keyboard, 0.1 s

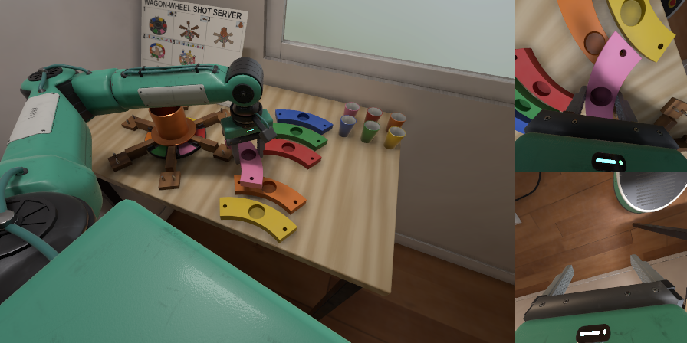R 548 348 -80, 0 100 0, -85 0 52, 110. L -24 451 426, 0 100 1, -94 0 -34, 53. Base. Head 32 50. Camera 1316, 0 77 64, 100 0 0

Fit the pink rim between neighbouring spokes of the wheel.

L> a12 s1 e7 x10
